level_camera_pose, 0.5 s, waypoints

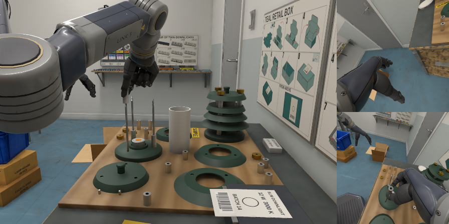R -112 113 677, -40 91 10, 24 0 97, 5, tips 15 32 124, 16 59 126, 7 44 66, -10 42 59, -22 41 54. L -383 202 1081, 0 100 0, -79 0 -62, 96, tips 15 12 123, 21 -106 124, 4 -106 125, -13 -107 122, -28 -104 102. Base. Camera 321, 0 25 97, 100 0 0
R472528419460591510524500597005t500500500i500500500m500500500r500500500l500500500 L404551520500600500421500438096t500500500i500500500m500500500r500500500l500500500 B500500500

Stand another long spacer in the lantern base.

R472530419460591509523500597000t500505499i501495499l501500499 L404550520500600500421500438096
